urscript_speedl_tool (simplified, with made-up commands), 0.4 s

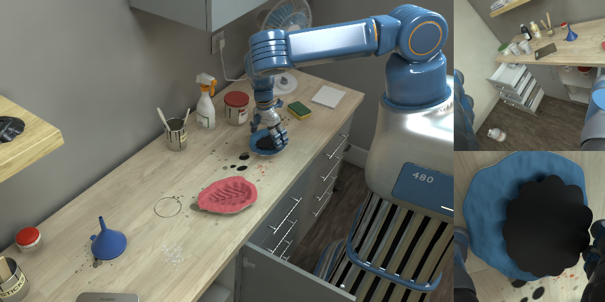R 153 865 1067, 14 99 -9, 65 -16 -74, 113, tips 0 -69 116, 15 67 117, -15 67 117. L 521 421 440, -97 23 -7, 4 42 91, 115, tips 0 72 116, 15 -71 117, -15 -71 117. Camera 912, 1 66 75, 100 -1 0

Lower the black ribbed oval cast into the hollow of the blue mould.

right: speedl(in_tool([0.000, 0.001, 0.009, 0.15, 0.01, 0.01]), a=5)
right: rq_move(23)
right: set_thumb([0.000, 0.012, 0.006])
right: set_index([0.000, -0.007, 0.004])
right: set_middle([0.000, -0.008, 0.004])
left: speedl(in_tool([0.000, 0.000, 0.000, 0.00, 0.00, 0.00]), a=5)
left: rq_move(0)
left: set_thumb([0.000, 0.000, 0.000])
left: set_index([0.000, 0.000, 0.000])
left: set_middle([0.000, 0.000, 0.000])
